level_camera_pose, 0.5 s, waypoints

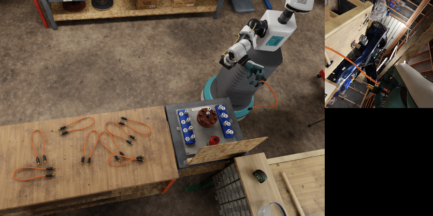R 617 1045 686, 4 19 -98, 100 -2 4, 2, tips 17 36 106, 18 60 107, 6 45 63, -10 43 56, -22 42 51. Base. Camera 2387, 9 89 45, 100 -10 0
R654761421504519402600498504002t500500500i500500500m500500500r500500500l500500500 B500500500

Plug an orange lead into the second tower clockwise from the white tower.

R654761422504519402600498504000t503525485i509468468 B501508497
